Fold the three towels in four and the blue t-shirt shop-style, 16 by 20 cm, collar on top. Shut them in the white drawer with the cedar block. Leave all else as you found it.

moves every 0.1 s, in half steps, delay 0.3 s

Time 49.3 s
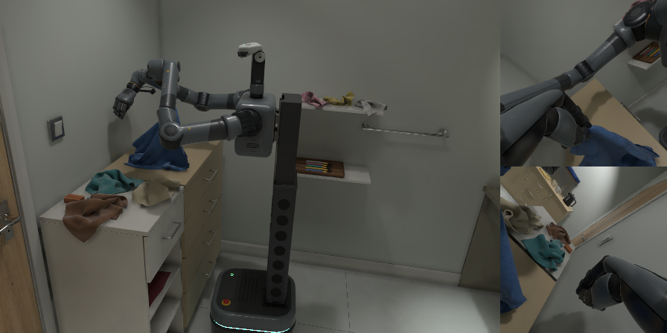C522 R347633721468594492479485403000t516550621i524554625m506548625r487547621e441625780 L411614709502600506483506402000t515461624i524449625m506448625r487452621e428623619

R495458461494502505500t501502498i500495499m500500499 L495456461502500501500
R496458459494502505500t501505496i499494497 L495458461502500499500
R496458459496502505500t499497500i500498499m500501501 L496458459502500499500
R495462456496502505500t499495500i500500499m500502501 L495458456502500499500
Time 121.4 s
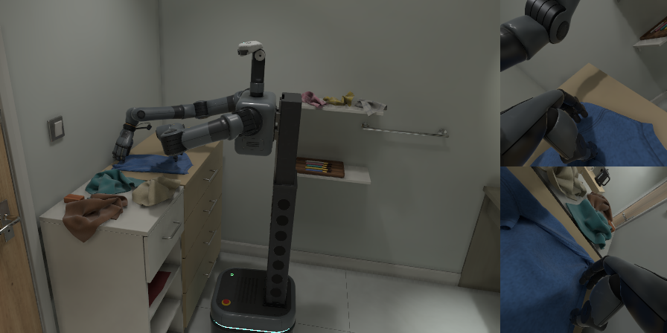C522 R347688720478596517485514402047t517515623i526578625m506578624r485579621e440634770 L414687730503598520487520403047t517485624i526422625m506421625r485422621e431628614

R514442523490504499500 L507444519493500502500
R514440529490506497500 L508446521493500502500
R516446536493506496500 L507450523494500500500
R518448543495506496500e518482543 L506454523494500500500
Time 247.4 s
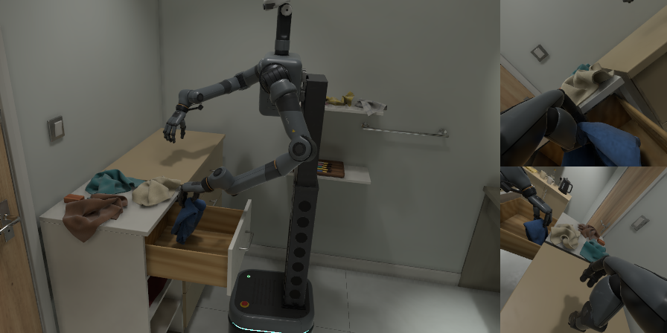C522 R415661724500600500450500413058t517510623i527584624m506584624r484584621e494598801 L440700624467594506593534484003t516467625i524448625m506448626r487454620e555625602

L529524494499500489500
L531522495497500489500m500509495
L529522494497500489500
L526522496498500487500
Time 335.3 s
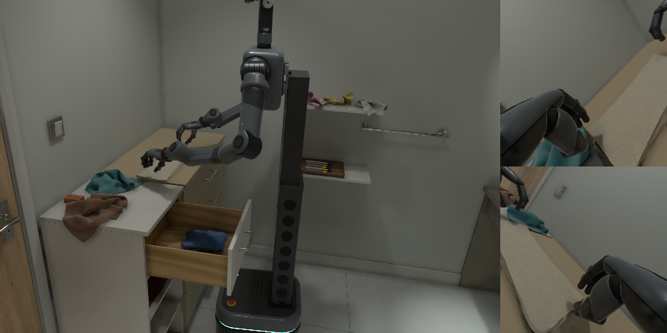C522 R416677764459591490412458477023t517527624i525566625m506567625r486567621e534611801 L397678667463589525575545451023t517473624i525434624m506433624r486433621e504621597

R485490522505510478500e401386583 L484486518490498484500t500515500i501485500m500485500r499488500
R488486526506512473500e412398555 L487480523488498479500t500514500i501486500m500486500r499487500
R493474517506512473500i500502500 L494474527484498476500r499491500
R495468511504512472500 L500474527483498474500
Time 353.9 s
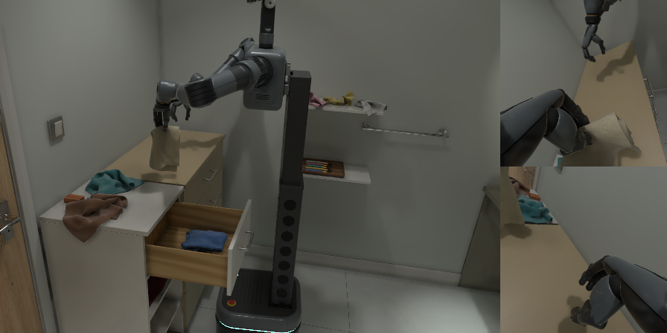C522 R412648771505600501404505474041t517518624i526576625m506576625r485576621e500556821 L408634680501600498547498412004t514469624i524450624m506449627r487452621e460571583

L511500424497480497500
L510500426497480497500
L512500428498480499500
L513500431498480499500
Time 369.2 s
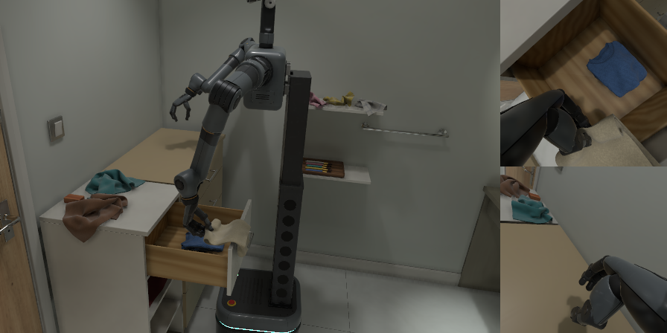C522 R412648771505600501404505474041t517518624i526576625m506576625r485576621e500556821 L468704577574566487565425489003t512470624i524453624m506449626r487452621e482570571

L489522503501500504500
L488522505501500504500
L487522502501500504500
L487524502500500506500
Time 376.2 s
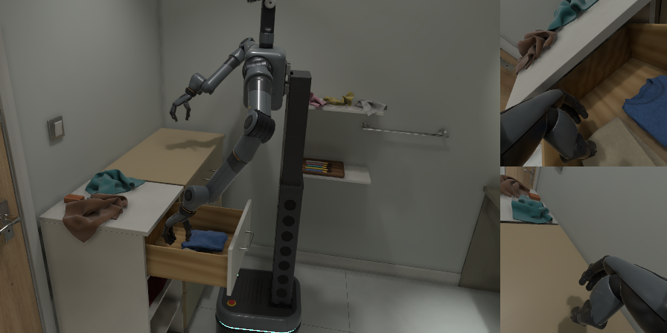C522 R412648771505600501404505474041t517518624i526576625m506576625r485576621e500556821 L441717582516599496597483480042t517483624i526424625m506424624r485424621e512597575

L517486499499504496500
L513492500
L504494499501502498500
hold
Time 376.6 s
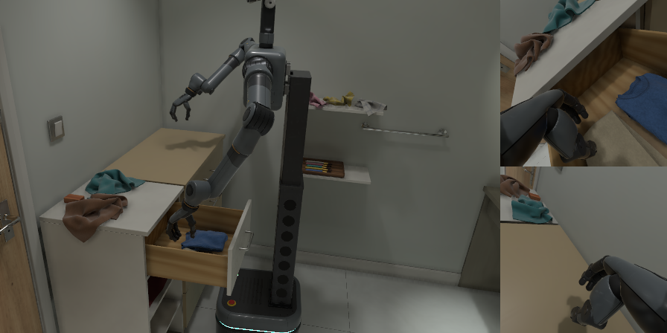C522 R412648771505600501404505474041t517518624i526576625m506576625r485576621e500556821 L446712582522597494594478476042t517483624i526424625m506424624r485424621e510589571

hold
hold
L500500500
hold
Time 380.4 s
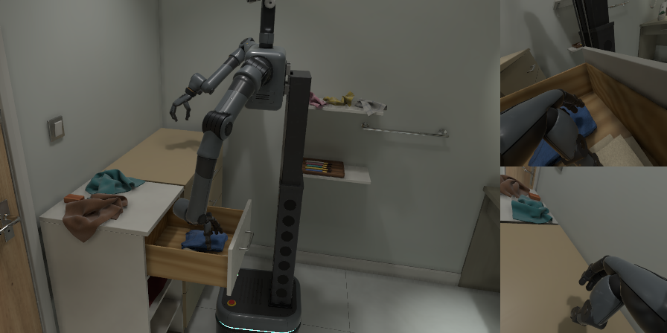C522 R412648771505600501404505474041t517518624i526576625m506576625r485576621e500556821 L474725597533594492475500403096t517513622i529394623m506393624r482393621e475600586

Lt504498501i500499500
Lt529482503i501490495m500493499r500498499
Lt555452493i502478487m500483496r499488496
Lt556424473i503471479m500466486r497475487
Lt524411456i503472478m500467483r497470481
Lt491429459i502484486m500479487
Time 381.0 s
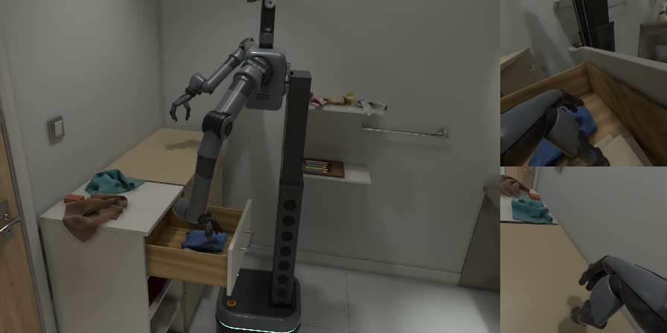C522 R412648771505600501404505474041t517518624i526576625m506576625r485576621e500556821 L474725597533594491475500403096t534504624i530389621m506389624r482392621e475600586

Li501493493m500489491
Lt485485493i500498497m500494495r499495494
Lt493502504i498518515m500513510r500503503
Lt492517511i494551528m500562520r504536518
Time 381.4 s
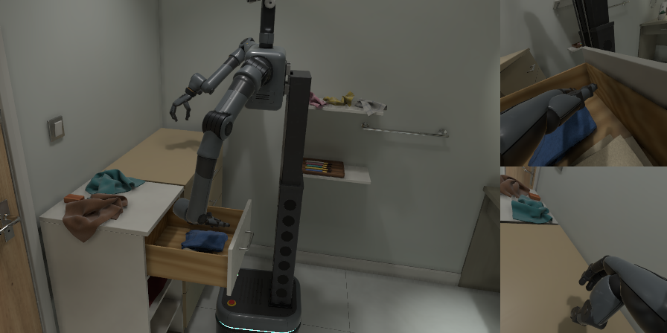C522 R412648771505600501404505474041t517518624i526576625m506576625r485576621e500556821 L474725597533594491475500403040t578415583i533361602m506355608r479362604e475600586

Lt484531512i492573523m500598493r508584508
Lt472542505i493570507m500585457r508592466
Lt469540495m500543452r504560448
Lt479525494
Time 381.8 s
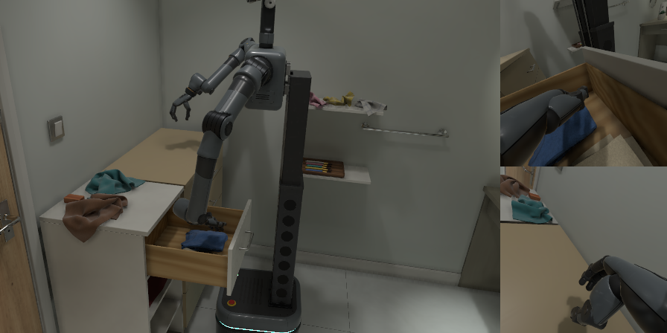C522 R412648771505600501404505474041t517518624i526576625m506576625r485576621e500556821 L474725597533594491475500403001t558409583i529394623m506391624r481381615e475600586

Li500505498
Lt491505495i500497501
R500504500 L500504500t492505496
R500516500e498512499 L500516500t493505495e502516499
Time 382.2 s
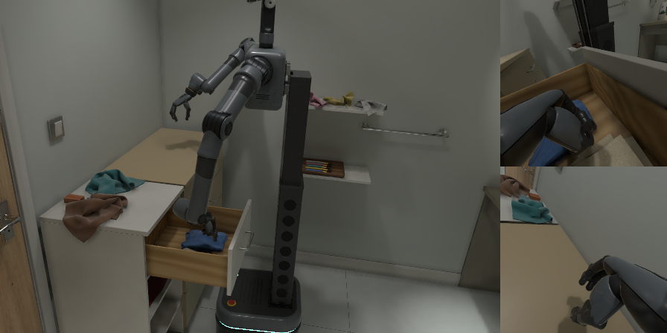C522 R412648771505600501404505474041t517518624i526576625m506576625r485576621e500556821 L474725597533594491475500403000t535451587i523459621m506456576r487459569e475600586

R500532500e500530500 L500532500t493505496e501532498
R500544500e500542500 L500544500t493504495i501490504e500544500
R500548500e500546500 L498548499t494505496e501548504
R500546500e500544500 L500546500t494505495i501483507e501546502
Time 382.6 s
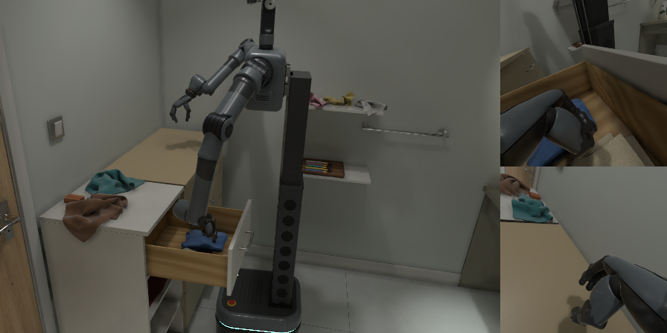C522 R412649771505600501404505474041t517518624i526576625m506576625r485576621e499557821 L474727597533594491475500403000t535453586i523465618m506456575r487460567e475602586

R500534500e502536501 L500534500t494506496i501485507e500534494
R500518500 L500518500t494506495i502480509e498516493
Li501484508e499502498
Lt495507495i502479510
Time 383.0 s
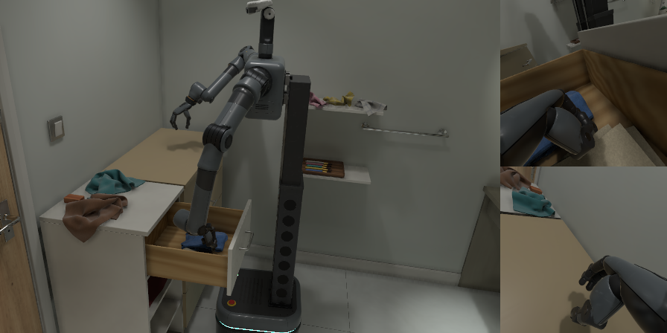C522 R412660770505600501404505474041t517518624i526576625m506576625r485576621e499566821 L474737597533594491475500403000t535454586i522469615m506456575r487460567e476612587

L502500501t496503497i501489505
L502500501t498500498
Li500498501
L504502499t498499499i500500501
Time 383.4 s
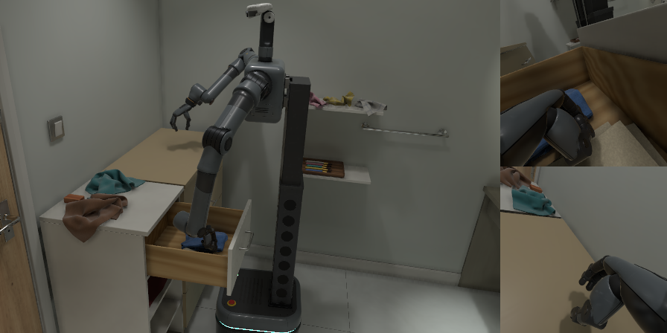C522 R412662770505600501404505474041t517518624i526576625m506576625r485576621e499569821 L473739597533594491475500403000t530459582i523453623m506456575r487460567e475614586

L508504500t498498499i500501500
L508504500t498498499i500504499
L508504500t497498499
L510504501
L510504501500502500500
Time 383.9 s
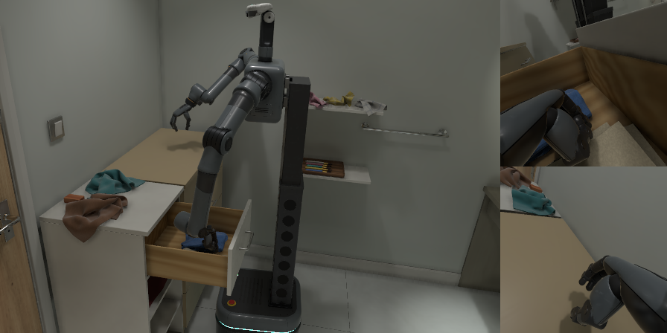C522 R412662771505600501404505474041t517518624i526576625m506576625r485576621e499569821 L474740597533594491475500403000t527458581i524449625m506456575r487460567e476614586

L509504499i500501500
L511506499t499499500
Li500501500
hold
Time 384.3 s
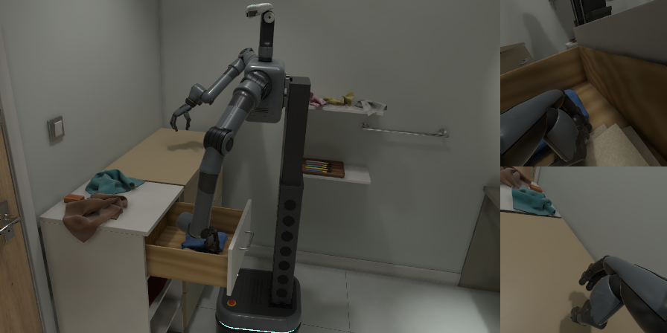C522 R412662770505600501404505474041t517518624i526576625m506576625r485576621e499569821 L476741597533594491475500403000t524457581i524451624m506456575r487460567e476615586

hold
hold
hold
hold
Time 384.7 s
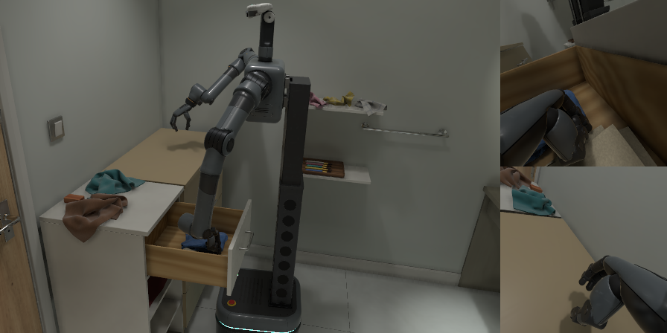C522 R412662770505600501404505474041t517518624i526576625m506576625r485576621e499569821 L478741597533594491474500403000t523456581i524452624m506456575r487460567e477615586

L502502499
hold
L500502500
L498502499
hold
L501502498
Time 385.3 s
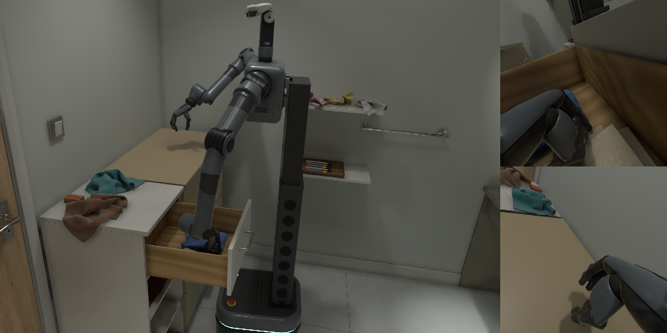C522 R412662770505600501404505474041t517518624i526576625m506576625r485576621e499569821 L478742597533594491474500403000t523456581i524452624m506456575r487460567e477616586

hold
hold
L500502500
hold
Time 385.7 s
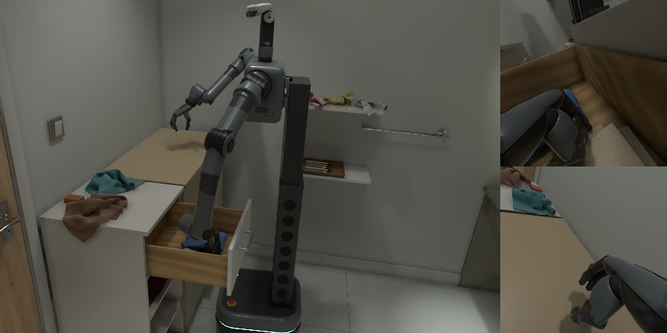C522 R412662770505600501404505474041t517518624i526576625m506576625r485576621e499569821 L478742597533594491474500403000t523456581i524452624m506456575r487460567e477616586

hold
L501496498
L500494494
L499498491
L499500491
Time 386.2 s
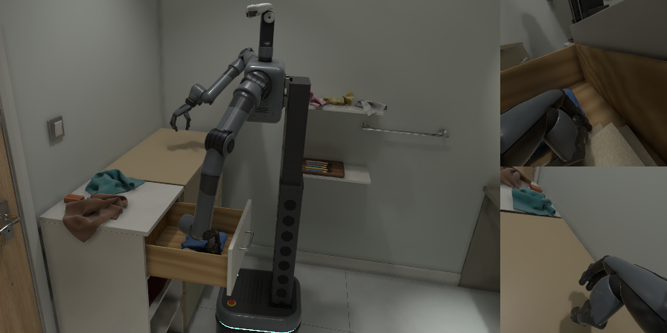C522 R412662770505600501404505474041t517518624i526576625m506576625r485576621e499569821 L478742597533594491474500403000t523456581i524452624m506456575r487460567e477616586

hold
L499500498
hold
hold
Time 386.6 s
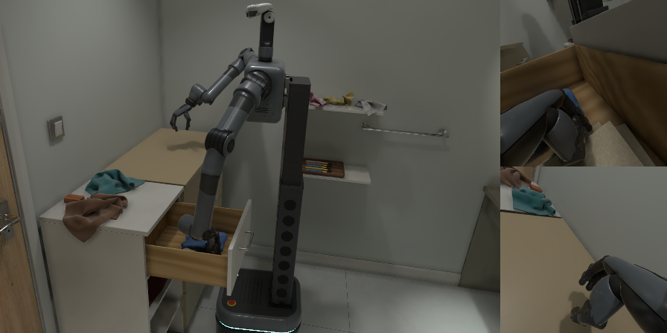C522 R412662770505600501404505474041t517518624i526576625m506576625r485576621e499569821 L478742595533594491474500403000t523456581i524452624m506456575r487460567e478616586

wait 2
L500502500
hold
L500502500
hold
L502502501
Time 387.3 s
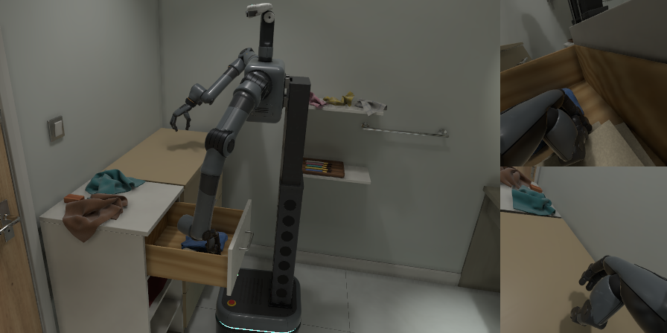C522 R412662770505600501404505474041t517518624i526576625m506576625r485576621e499569821 L478742595533594491474500403000t523456581i524452624m506456575r487460567e478616586

hold
L500502500
L500502500
Li500501500
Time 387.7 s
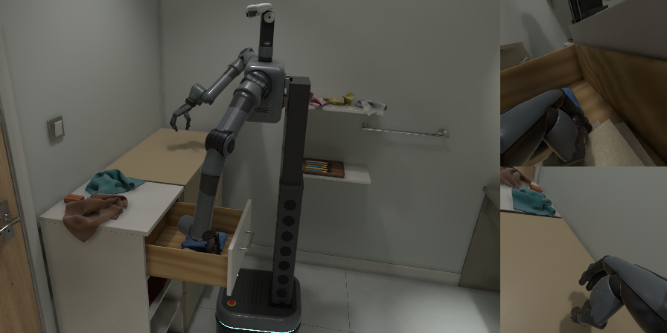C522 R412662770505600501404505474041t517518624i526576625m506576625r485576621e499569821 L478742595533594491474500403000t523456581i524452624m506456575r487460567e478617587

L500502500
hold
hold
hold
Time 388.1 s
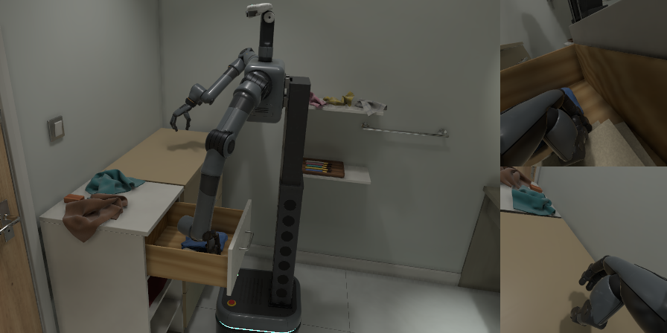C522 R412662771505600501404505474041t517518624i526576625m506576625r485576621e499569821 L478743595533594491474500403000t523456581i524453624m506456575r487460567e478617587

Li500501500
L503502497
L506502495
L508502494
L508502494
L508502494
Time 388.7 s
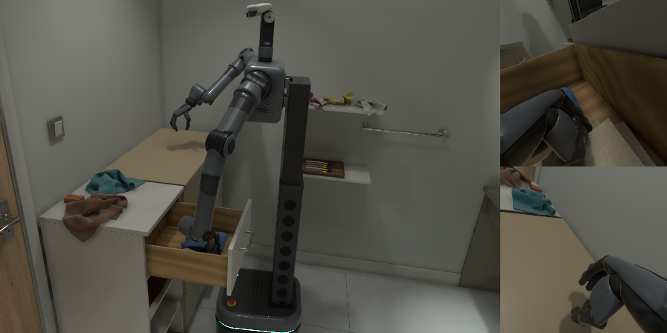C522 R412662771505600501404505474041t517518624i526576625m506576625r485576621e499569821 L478743595533594491474500403000t523456581i523453624m506456575r487460567e478617587

L508502494
L506502494
L506502494
L506502494
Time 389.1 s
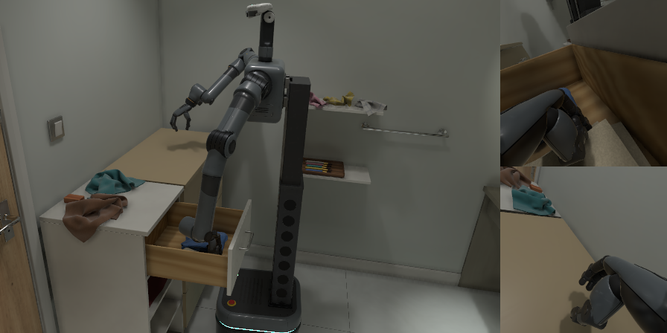C522 R412662771505600501404505474041t517518624i526576625m506576625r485576621e499569821 L479743594533594491474500403000t523456581i523453624m506456575r487460567e479617586

L508502494
L508502494
L508502494
L506502494
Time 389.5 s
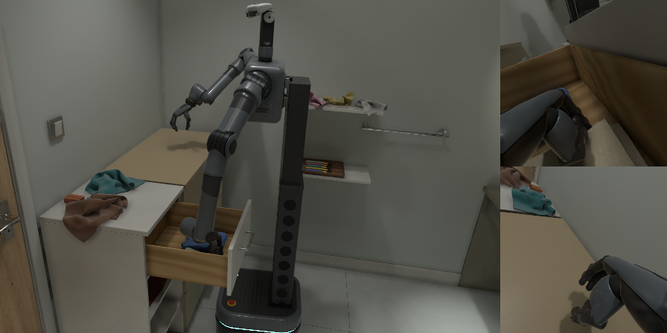C522 R412662771505600501404505474041t517518624i526576625m506576625r485576621e499569821 L481743593533594491474500403000t523456581i523453624m506456575r487460567e479617586

L506502494i500499500
hold
hold
hold
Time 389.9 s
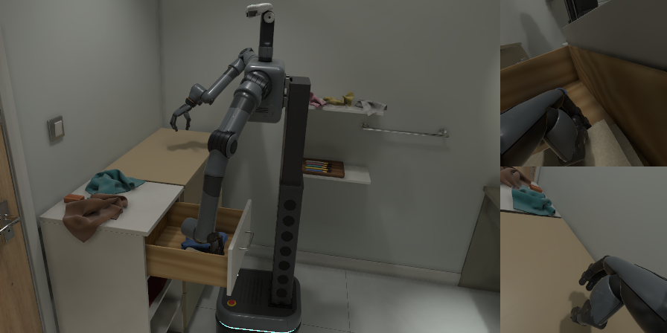C522 R412662771505600501404505474041t517518624i526576625m506576625r485576621e499569821 L482743592533594491474500403000t523456581i523453624m506456575r487460567e480617586

R499500496t500497500i500503500m500503500r500503500 L499490510i500498501
R499500491 L496474520
R493498477 L488452519501500498500i500499500
R488498463 L483432514i500501500
R483500447499500502500 L480420511501498502500
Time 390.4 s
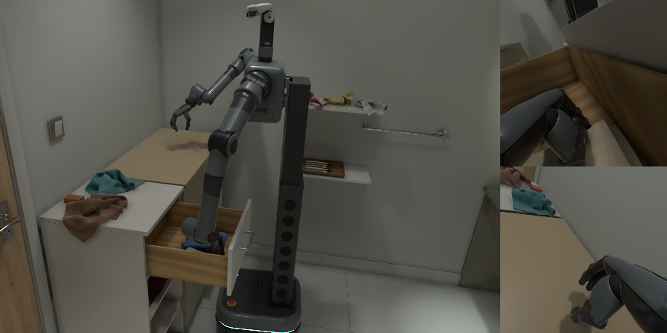C522 R412662771505600501404505474041t517518624i526576625m506576625r485576621e499569821 L482743592533594491474500403000t523457581i523453624m506456575r487460567e480616585

R481502431499500504500 L479414508501496502500
R480504421499502504500 L479412506501494502500
R479504412499502504500 L479412506503494505500
R476504407499502504500e440544471 L477414507503496505500
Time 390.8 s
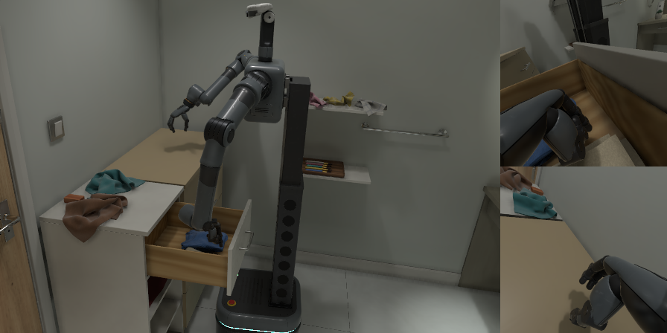C522 R410662762504600501404505474047t517515624i526578625m506578625r485579621e495573820 L479729596532594491474499403000t523456581i524453624m506456575r487460567e477602578

R475504404499502504500e436544464 L473420506503496503500i500501500
R476506407499504504500e438544458 L471428506503492503500
R476506409499504504500 L469434505503488505500
R476508409499502504500 L465438504501484504500
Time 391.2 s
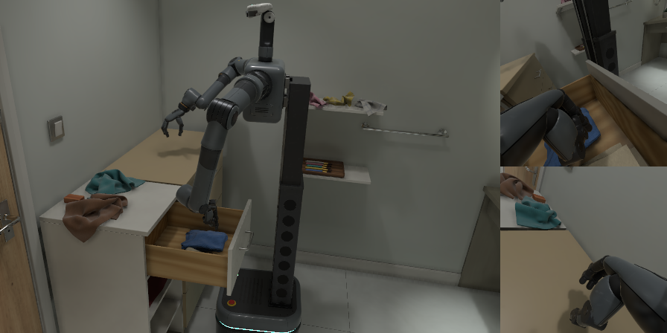C522 R405663744502600500403502476047t517515624i526578625m506579625r485579621e483583815 L473709597529596493478499402000t523456581i523453624m506456575r487460567e480584572

R476508409501502504500 L463442505500482506500
R476510409501502504500 L460446507502482507500
R476514407499502504500e450534430 L458448506502480507500
R476516409499502504500e455530428 L454450507500480506500
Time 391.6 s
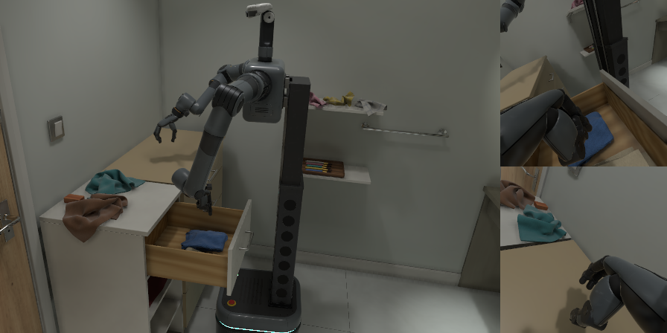C522 R400664726500600500402500478047t517515624i526578625m506579625r485579621e470592805 L467696599526597495484499401000t523456581i523453624m506456575r487460567e485572570

R476516413499502504500e460528425 L451454508500480506500
R477520418499502504500e469528425 L451458508500480506500
R478520422499502504500e473524425 L451458508502480507500
R481518427499502504500e478520428 L449460509500480508500
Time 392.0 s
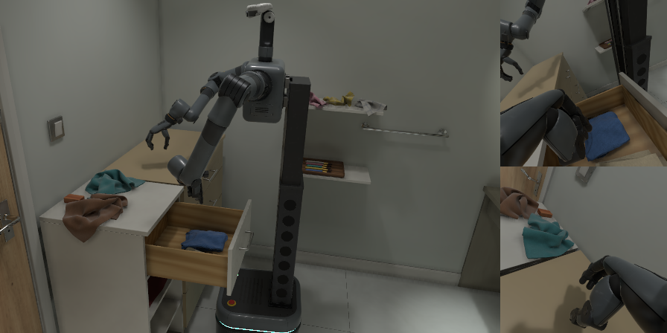C522 R394667703497600500402497480047t517515624i526578625m506579625r485579621e459600789 L457683600520598499501499400000t523456581i523453624m506456575r487460567e490564569

R481518433499504504500e483518432 L449466509500478508500
R481522438 L449468509498474508500
R483524440 L446468511498470508500
R484524445499502502500 L446470511498470508500
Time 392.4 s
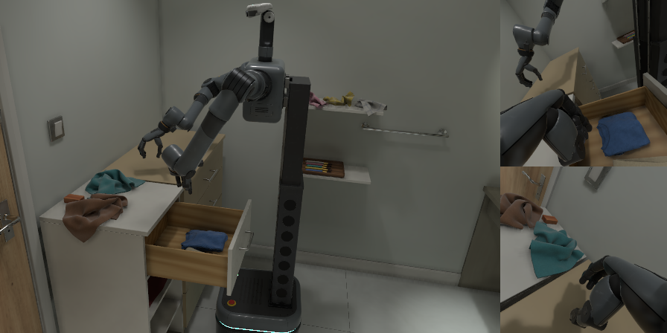C522 R390671687496600499402495481047t517515624i526578625m506579625r485579621e452605772 L447675602516599502514499401000t523456581i523453624m506456575r487460567e493560569

R484526449 L445472510498470508500
R484528451499502502500 L440474511497470510500
R485528454 L440476511495470509500
R487526460499502502500 L444480512496472507500
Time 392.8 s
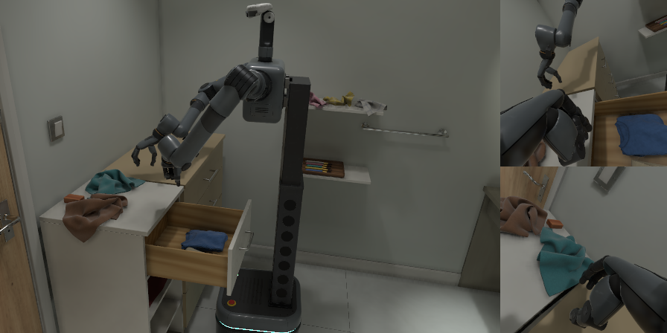C522 R385676672494600499402494483047t517515624i526578625m506579625r485579621e451609757 L433667604509600502537499407000t523456581i523453624m506456575r487460567e495558570

R490524470e506504454 L453484511498476506500
R494520479e506500466 L464488510498482506500
R495512488498500501500 L475492507499488504500
R497506495 L488496505499494502500
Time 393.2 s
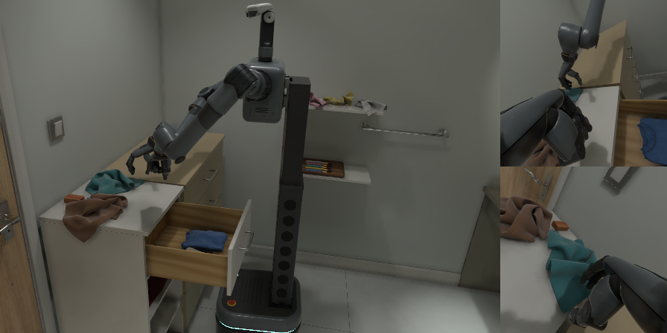C522 R382682662494600499401494485047t517515624i526578625m506579625r485579621e452612743 L420662606503600501557499418000t523456581i523453624m506456575r487460567e494557570

L498498501
hold
hold
R500506500
